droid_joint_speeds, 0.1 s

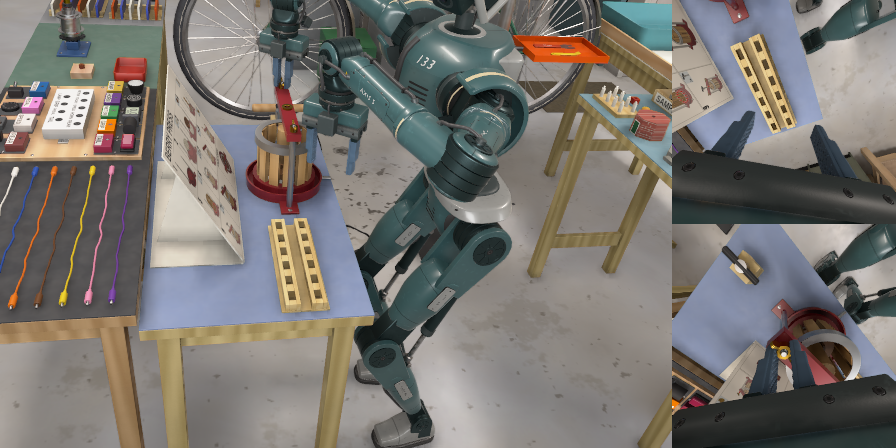R joints 116 55 -103 120 -73 90 5, 376 -212 224, 0 0 -100, -85 53 0, 16. L joints 110 61 -87 124 111 -101 -59, 344 230 261, -1 0 -100, -82 57 0, 70. Torso joints 388. Base. Camera 598 1235 872, -22 -78 -59, -98 20 9

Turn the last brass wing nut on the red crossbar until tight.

[0.00, 0.00, 0.00, 0.00, 0.00, 0.00, 0.00, 0.75, 0.00, 0.00, 0.00, 0.00, 0.00, 0.00, 0.00, 0.36, 0.000, 0.000, 0.000, 0.00]
